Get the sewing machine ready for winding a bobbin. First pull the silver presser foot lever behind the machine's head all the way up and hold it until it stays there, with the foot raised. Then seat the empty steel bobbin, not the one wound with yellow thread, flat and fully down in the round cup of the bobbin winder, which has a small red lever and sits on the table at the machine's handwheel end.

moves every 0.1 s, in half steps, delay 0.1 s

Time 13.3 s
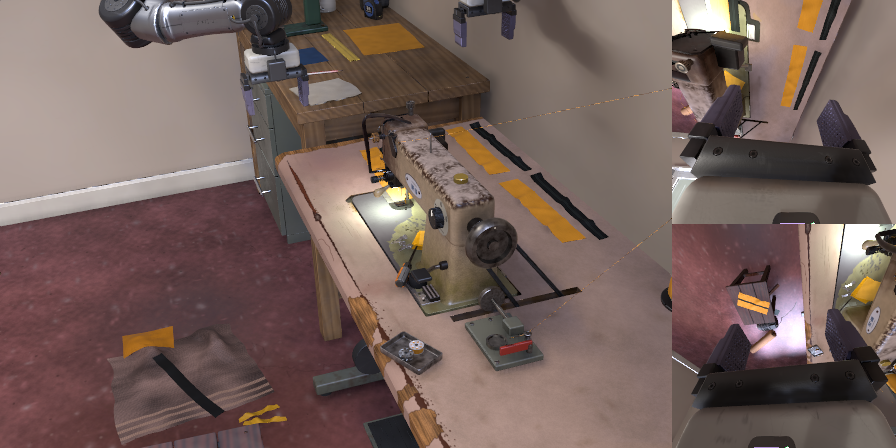C530 R460641615500600500596500528094e389602654 L566631663500600500596500528094e596615733

hold
R500504500 L500504500
R500516500e500516500 L500516500e500516500
R500532500e500532500 L500532500e500532500
R501544503e500542500 L499544502e500542500
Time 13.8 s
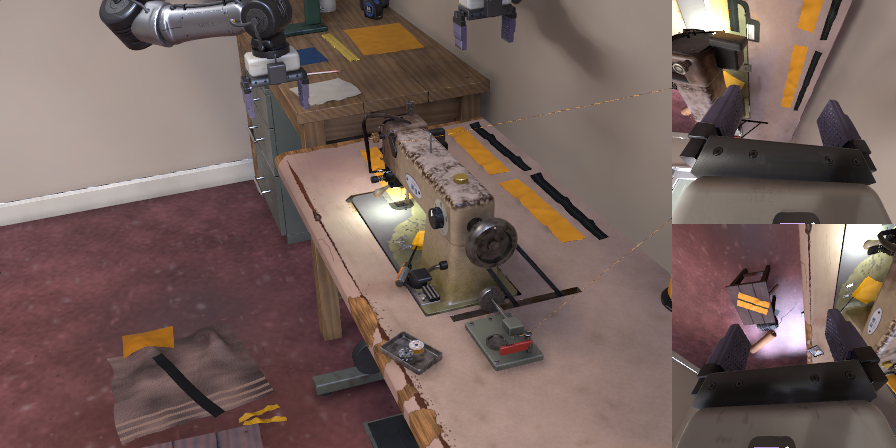C530 R460644615500600500596500528094e389603654 L566634663500600500596500528094e596616734

R502552501e501546503 L500552500e499544504
R500548500e501544503 L500548500e499542502
R500540500e500540500 L500540500e500540500
R498538499e500540500 L500538500e500540500
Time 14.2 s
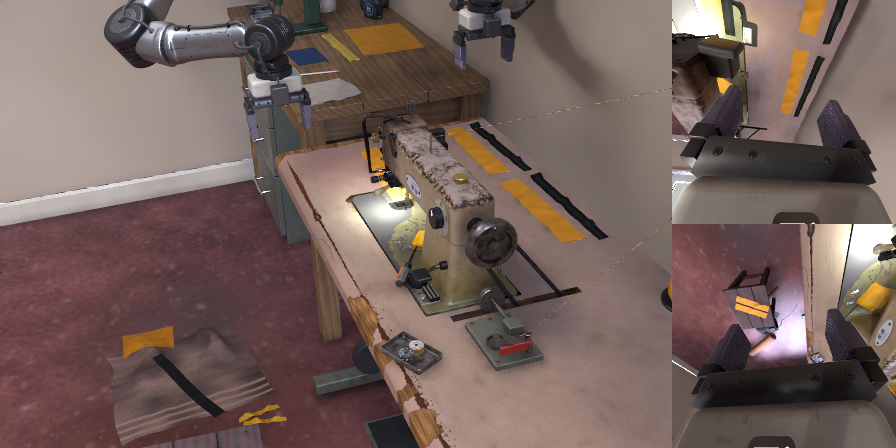C530 R460654615500600500596500528094e389613654 L566644663500600500596500528094e596625734

R500538500e500540500 L500538500e500540500
R500540500e500540500 L500540500e500540500
R500540500e500538500 L500540500e500540500
R500538500e500538500 L500538500e500540500
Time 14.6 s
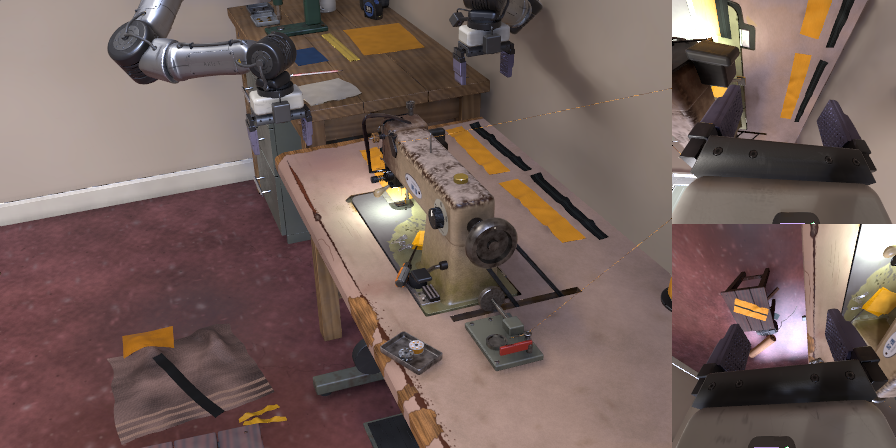C530 R460663615500600500596500528094e389622654 L566653663500600500596500528094e596634734

R500532500e499536497 L500532500e501538498
R501520498e499530497 L500520500e502532494
hold
R500500500
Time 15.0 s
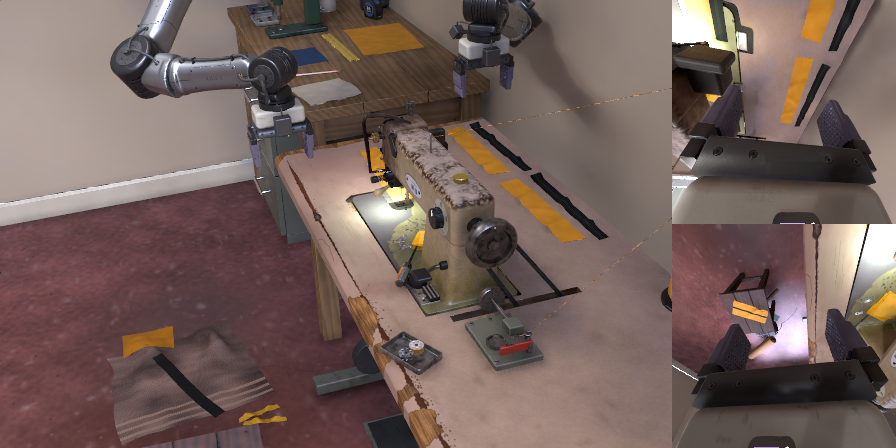C530 R460669615500600500596500528094e389629654 L566659664500600500596500528094e596642733

hold
L500504500
hold
L500506490499500504500e504496498
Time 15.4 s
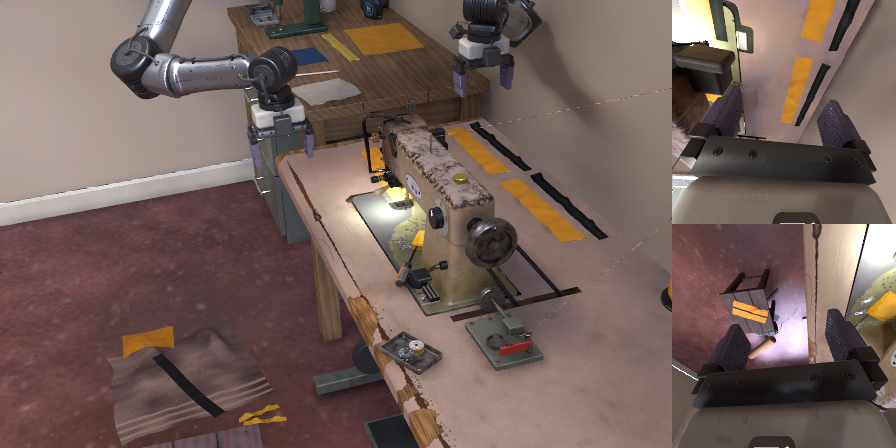C530 R460669615500600500596500528094e389630654 L566658663500600500596500528094e596642733

L498516467495500514500e511486491
L497528442491500528500e516478484
L494540418489500541500e498492474
L495548406486500549500
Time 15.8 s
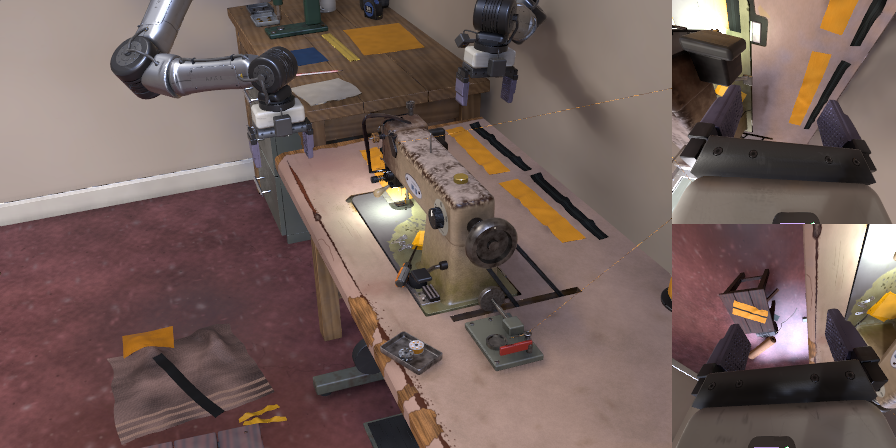C530 R460669615500600500596500528094e389630654 L566663654486599496595515527094e598640731

L490550410485500553500
L486548425484500555500
L486544446483500556500
L484542470483498556500
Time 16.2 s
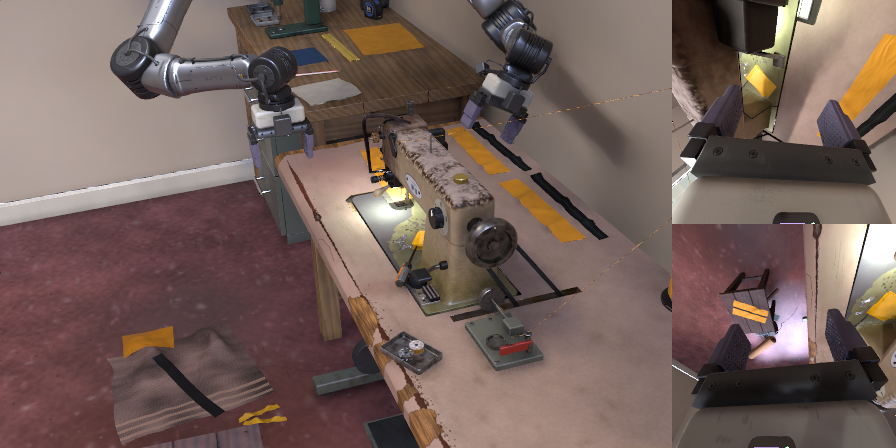C530 R460669615500600500596500528094e389630654 L563673637449585486581553523094e591643725

L482538487483498556500
L482536502483500556500
L483532510482500553500
L484528516485498550500
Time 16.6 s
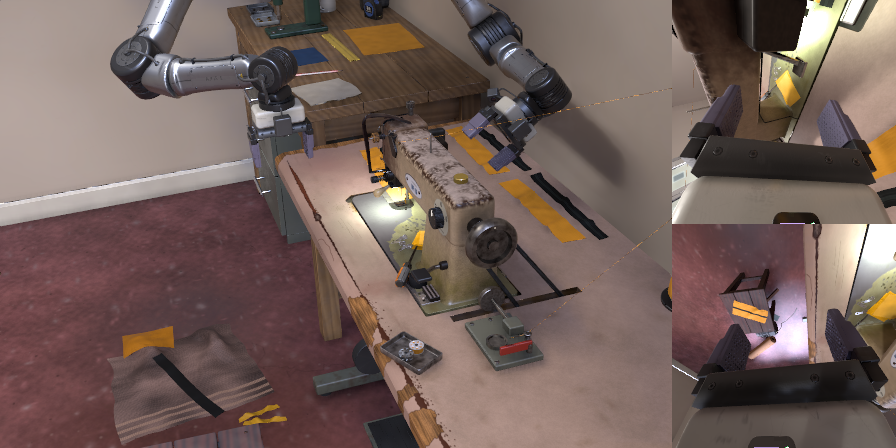C530 R460669615500600500596500528094e389630654 L560681635419554478552584515094e582650725

L485524514486498544500
L489518512489500536500
L492514509492500529500
L494510505495500518500
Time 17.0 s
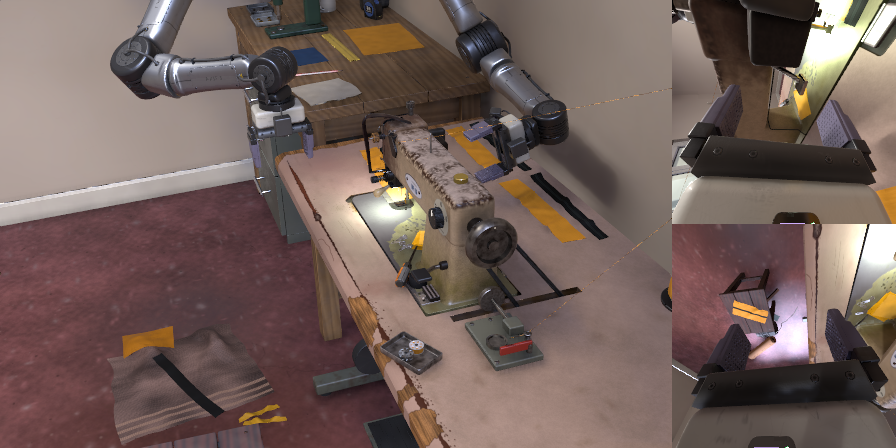C530 R460669615500600500596500528094e389630654 L557686638407523473523597506094e575654725

L498506503497500508500
hold
hold
L482498495
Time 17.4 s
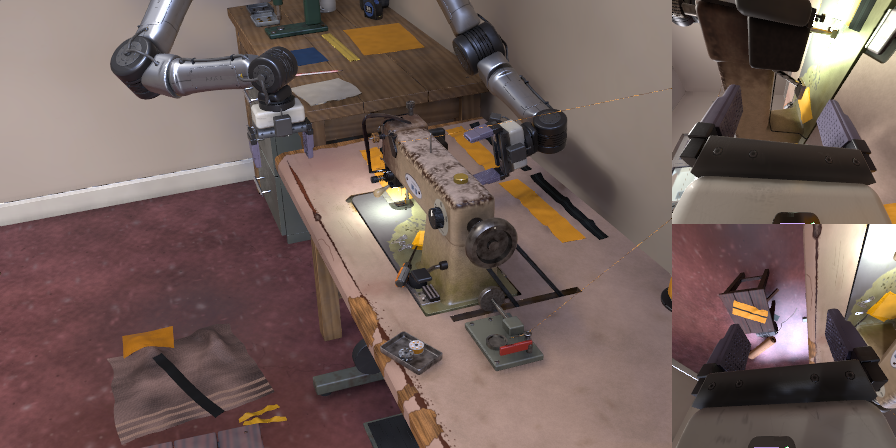C530 R460669615500600500596500528094e389630654 L557687638405517473517599504094e573655724

L464496489
L452494489502502501500
L455488488
L480474494
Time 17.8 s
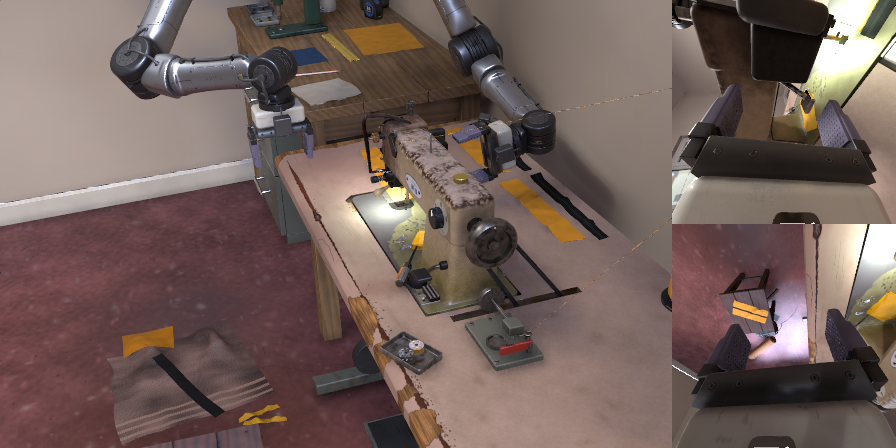C530 R460669615500600500596500528094e389630654 L549686636405517474517599505094e570656724

L506460502
L520452506
L518444505
L509444501
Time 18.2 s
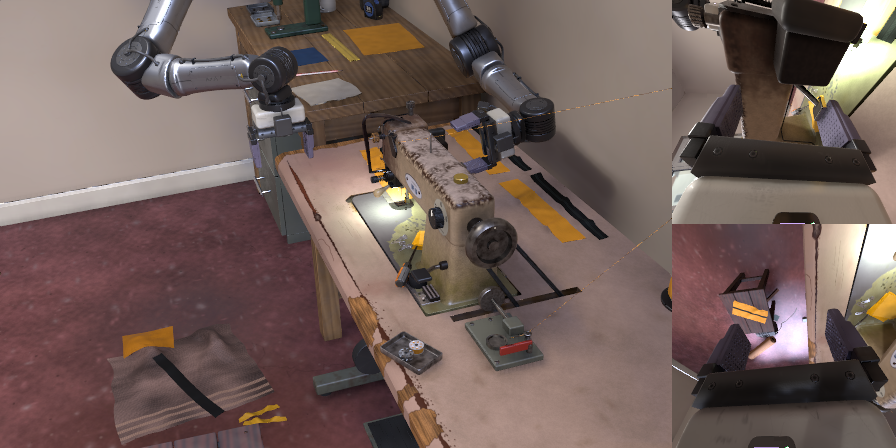C530 R460669615500600500596500528094e389630654 L550678637405518473517598505094e571657726

L500448500
L494456498
L491464496
L491474496
